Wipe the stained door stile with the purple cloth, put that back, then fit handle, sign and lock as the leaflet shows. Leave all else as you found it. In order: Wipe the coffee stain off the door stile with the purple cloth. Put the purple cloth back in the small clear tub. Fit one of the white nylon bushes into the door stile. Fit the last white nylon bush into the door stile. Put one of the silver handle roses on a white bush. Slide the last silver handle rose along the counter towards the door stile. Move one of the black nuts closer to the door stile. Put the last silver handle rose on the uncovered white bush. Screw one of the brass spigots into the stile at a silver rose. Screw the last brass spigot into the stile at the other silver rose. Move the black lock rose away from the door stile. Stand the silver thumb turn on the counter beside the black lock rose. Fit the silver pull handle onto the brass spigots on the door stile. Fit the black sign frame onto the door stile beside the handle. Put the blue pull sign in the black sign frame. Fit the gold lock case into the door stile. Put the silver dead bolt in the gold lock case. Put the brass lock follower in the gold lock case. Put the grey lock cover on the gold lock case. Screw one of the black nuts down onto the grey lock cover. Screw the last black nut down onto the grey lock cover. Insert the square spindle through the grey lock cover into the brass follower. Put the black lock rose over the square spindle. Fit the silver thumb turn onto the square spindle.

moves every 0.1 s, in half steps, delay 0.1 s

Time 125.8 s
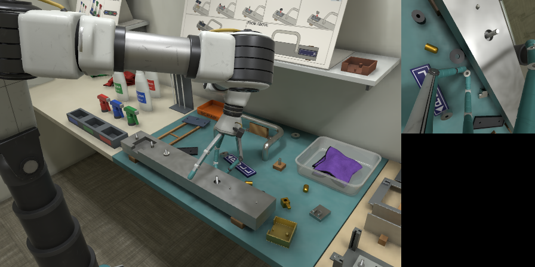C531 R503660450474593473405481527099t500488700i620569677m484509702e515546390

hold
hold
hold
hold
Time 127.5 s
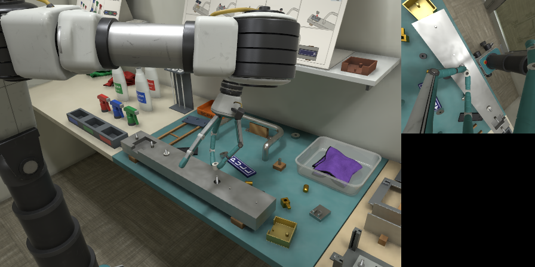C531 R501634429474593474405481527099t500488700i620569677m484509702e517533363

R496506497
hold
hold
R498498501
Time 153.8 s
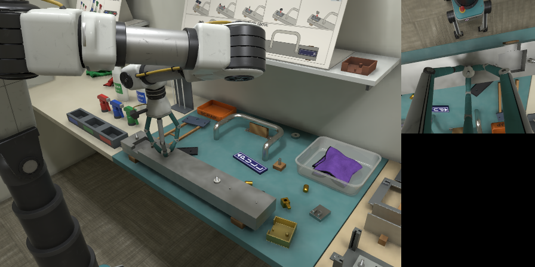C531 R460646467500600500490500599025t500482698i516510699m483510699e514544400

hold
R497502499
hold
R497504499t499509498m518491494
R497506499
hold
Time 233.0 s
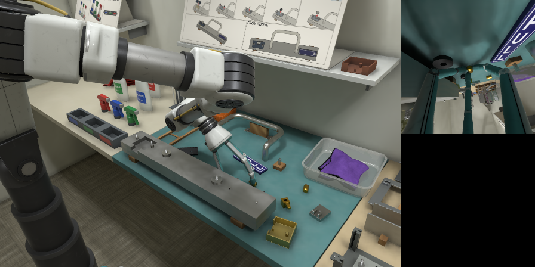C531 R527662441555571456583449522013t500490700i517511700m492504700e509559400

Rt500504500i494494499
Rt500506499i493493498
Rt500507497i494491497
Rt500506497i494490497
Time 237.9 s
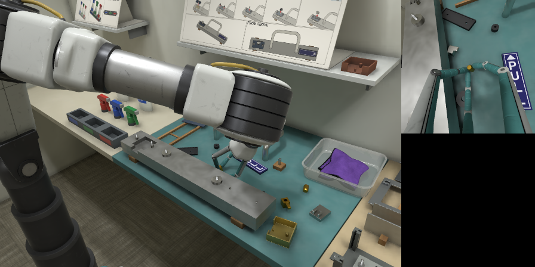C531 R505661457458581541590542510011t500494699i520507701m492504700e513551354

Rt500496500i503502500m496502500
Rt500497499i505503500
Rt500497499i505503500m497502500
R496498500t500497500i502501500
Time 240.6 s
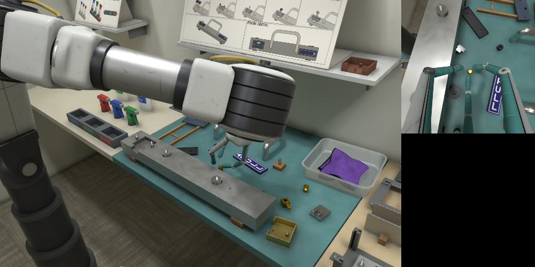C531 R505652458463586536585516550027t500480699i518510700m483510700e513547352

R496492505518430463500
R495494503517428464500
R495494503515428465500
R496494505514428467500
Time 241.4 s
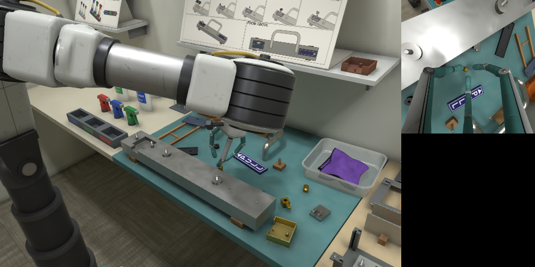C531 R505651458473593526520479596027t500480699i518510700m483510700e514547356

R496492505510424472500e506490519
R496494505508424473500
R494494506506424474500
R496494505504424475500
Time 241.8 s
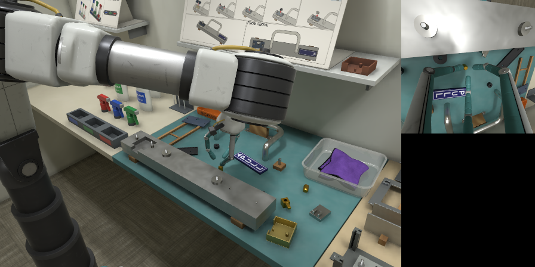C531 R505650459478595521474474593027t500480699i518510700m483510700e515545359

R496494505505422477500
R496492505504422477500
R496492505504422477500
R496494505502422478500
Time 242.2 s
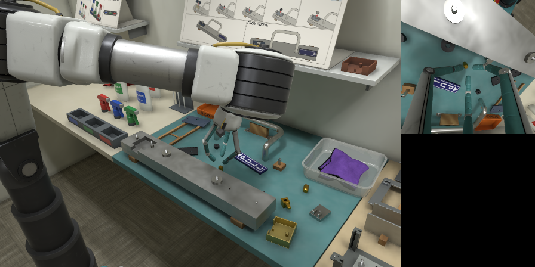C531 R505650459484598515429479567027t500480699i518510700m483510700e516545364

R496494505500422479500e504490525
R494494506498420480500
R496494505498420483500
R496494505496420484500
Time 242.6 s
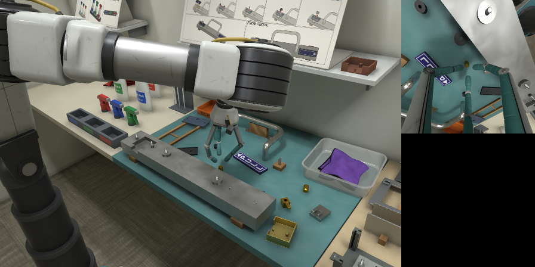C531 R506649460491599509405488529027t500480699i518510700m483510700e517544368

R495494503496420484500
R496494505494420485500
R494496506493422488500e503488530
R496508505494434489500e502490533
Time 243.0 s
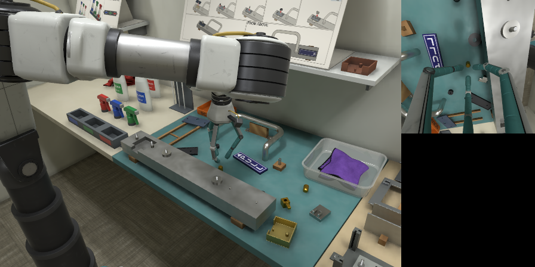C531 R506649460496600504401496490027t500480699i518510700m483510700e517543372

R496522502495448491500e500500525
R496528500497468495500
R497524499
R497516499
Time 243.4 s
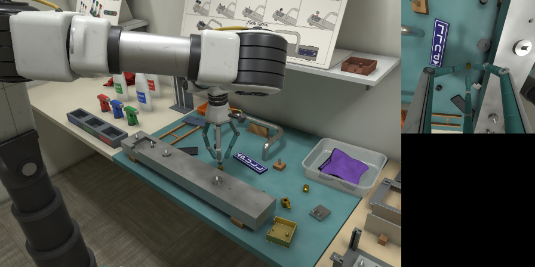C531 R506652460500600500410500457027t500480699i518510700m483510700e517543377

R497508499500498500500
hold
hold
hold
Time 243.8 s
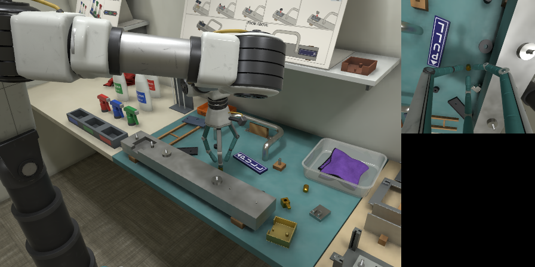C531 R506654460500600500410500456027t500480699i518510700m483510700e517544377

R496510500
R493524499
R493536499
R496536500
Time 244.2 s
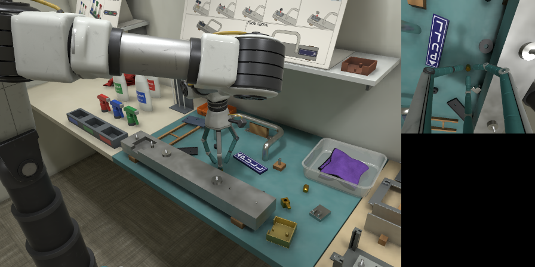C531 R505656460500600500410500456027t500480699i518510700m483510700e517544378

R497524499
hold
hold
hold
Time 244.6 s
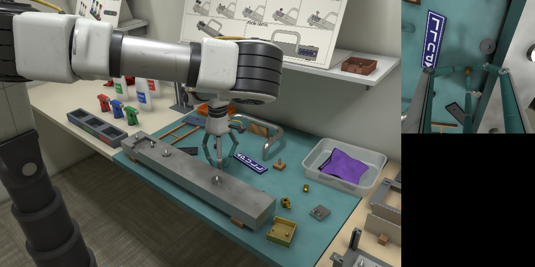C531 R505660460500600500410500456027t500480699i518510700m483510700e516547379

Rt500502500i497499500m503498500
Rt500505500i495497500m505497500
Ri495497500
Rt500505500i495497500m505497500
Rt500505500i495497500m505497500
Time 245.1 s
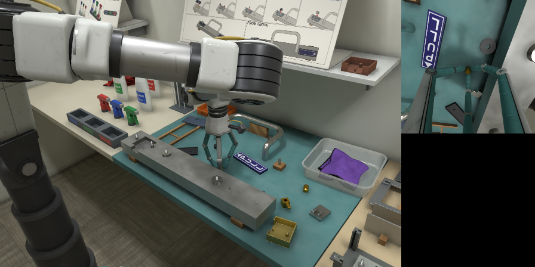C531 R505660460500600500410500456015t500485699i512507700m488507700e516547379

Rt500505500i495498500
Rt500503499i494497498m505497498
Rt500508496i488493494m512493494
Rt500513494i482489491m518489491
hold
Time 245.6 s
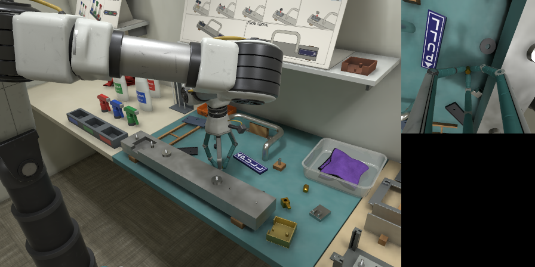C531 R505660460500600500410500456011t500487699i510506700m490506699e516547379

Rm517491493
hold
hold
hold
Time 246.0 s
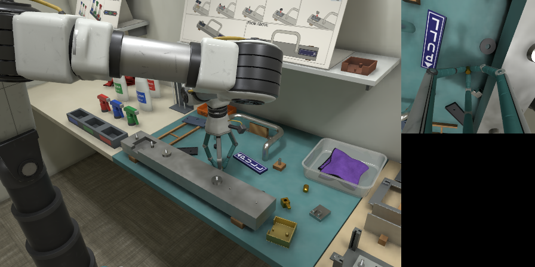C531 R505660460500600500410500456010t500488698i510506699m491506699e516547379

hold
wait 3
Rt500512496m516490493
hold
R497494499
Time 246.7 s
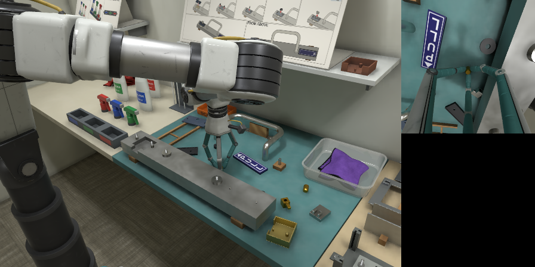C531 R505660460500600500410500456010t500488698i510506699m491506699e516547379

R497478499
R496454500
R478426505500494500500
R454408507500486500500
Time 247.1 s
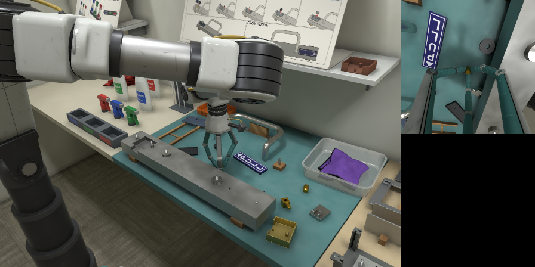C531 R505658460500600500410500456010t500488698i510506699m491506699e516546378

R418412513499474498500
R391424518499464498500e503474530
R371436522497456499500e501480547
R365442524498454501500e499478560
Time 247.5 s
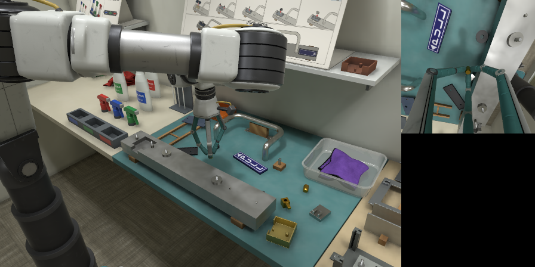C531 R492643462501600501418501443010t500488698i510506699m491506699e517540381

R362444523498454501500
R366448521498456501500i483488492m516489493
R382466517498462501500
R405488513500468500500
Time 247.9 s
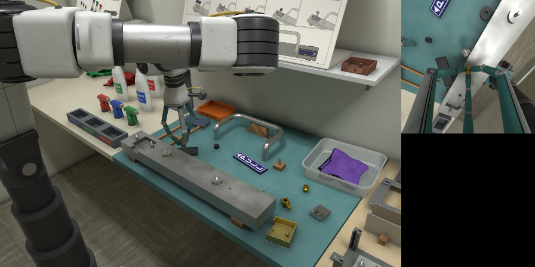C531 R470634466501600500435500424010t500488698i510506699m491506699e516538393

R440508507
R468516504501490502500
hold
R496506500
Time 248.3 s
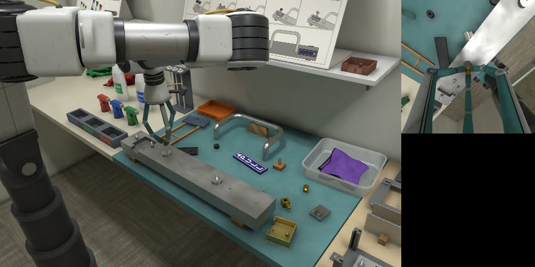C531 R461635468500600500444500417010t500488698i510506699m491506699e515540398

hold
hold
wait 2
R498500501
hold
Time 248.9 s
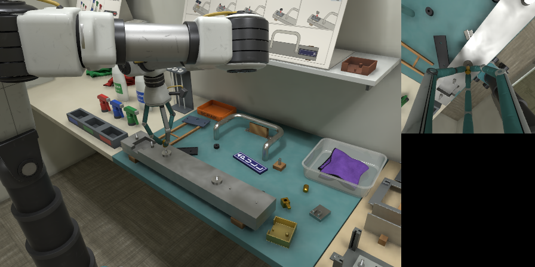C531 R461636468500600500444500417010t500488698i510506699m491506699e515540398

R497502499
R497506499
R497512499
R497514499
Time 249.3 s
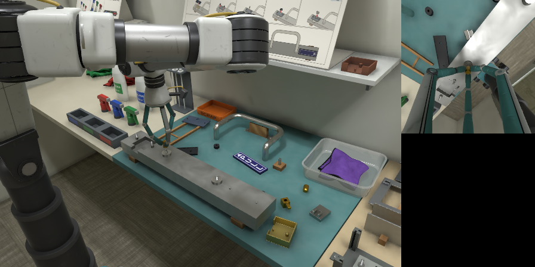C531 R461637468500600500444500417010t500488698i510506699m491506699e515541398

R497514499500498500500
R497510499500484500500
R498506501500470500500
R498502501500458500500
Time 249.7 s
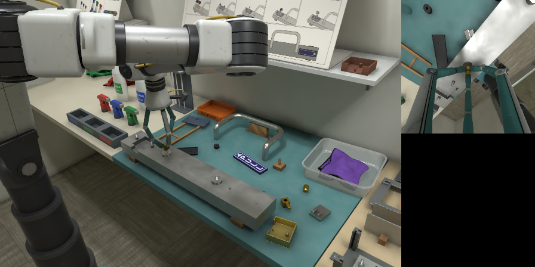C531 R461639467500600500448500415010t500488698i510506699m491506699e514542398

R498500501500452500500
R497498499500450500500
R497500499500454500500
R497502499501466497500i483487492m515490493
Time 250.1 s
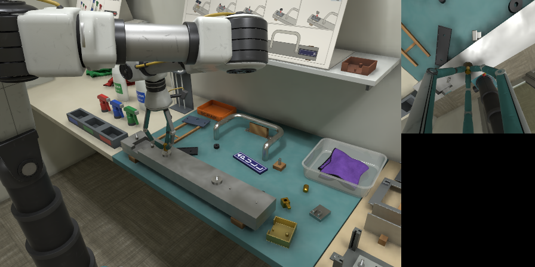C531 R461640468500600500475500403010t500488698i510506699m491505699e514540399

R497504499502478499500
R497506499500488500500
R497508499500492500500
Rt500507498i488491494m510493496
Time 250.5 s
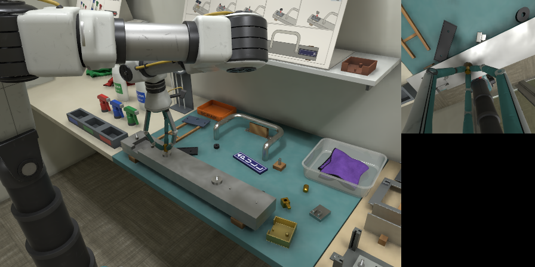C531 R461641468500600500485500401010t500487699i510505699m491505699e514540399

Rm510492496
Rt500509497m511492495
Rt500511497i486490494m513491495
Rt500512496i485489493m515490494
Rt500513496i484489492m515490493
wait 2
Rt500514495i482488491m517488492
Ri481487491m518488492
R498500501500524500500t500515495
